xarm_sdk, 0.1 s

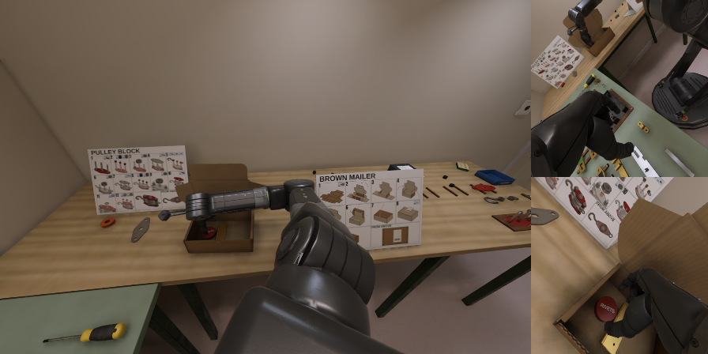R 429 -409 67, 0 -1 -100, 65 -76 1, 44, tips 15 6 124, 15 87 125, 7 43 74, -10 41 64, -22 39 57. L 241 343 122, -1 0 -100, -18 98 0, 40, tips 15 -9 124, 15 -85 125, 7 -43 74, -10 -40 66, -21 -39 59. Base. Head -66 35. Camera 27 -81 626, 33 -75 -58, -91 -40 0
right.set_servo_cartesian([429.1, -409.0, 66.7, 179.7, 0.3, 40.2])
right.set_gripper_position(393)
right.move_thumb(14.8, 6.0, 124.2)
right.move_index(15.3, 87.3, 125.5)
right.move_middle(6.6, 43.4, 73.6)
right.move_ring(-9.8, 40.6, 64.4)
right.move_little(-21.5, 39.2, 57.5)
left.set_servo_cartesian([241.4, 342.9, 122.4, 179.8, -0.3, -169.8])
left.set_gripper_position(352)
left.move_thumb(14.9, -9.2, 124.2)
left.move_index(15.2, -84.6, 125.3)
left.move_middle(6.5, -43.3, 74.2)
left.move_ring(-9.6, -39.9, 65.9)
left.move_little(-21.0, -39.5, 59.0)
base.move(0.0, 0.0, 0.0)
head.move(-66.1, 35.4)

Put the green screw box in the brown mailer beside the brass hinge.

right.set_servo_cartesian([422.2, -411.8, 126.3, 179.8, 0.7, 41.7])
right.set_gripper_position(395)
right.move_thumb(14.8, 6.1, 124.2)
right.move_index(15.5, 88.0, 125.5)
right.move_middle(6.6, 43.5, 73.3)
right.move_ring(-9.8, 40.6, 65.8)
right.move_little(-21.5, 39.2, 59.5)
left.set_servo_cartesian([241.3, 343.0, 122.3, 179.7, -0.3, -169.8])
left.set_gripper_position(354)
left.move_thumb(14.7, -9.0, 124.4)
left.move_index(15.2, -84.8, 125.3)
left.move_middle(6.6, -43.3, 74.3)
left.move_ring(-9.7, -39.8, 65.8)
left.move_little(-20.7, -39.5, 59.1)
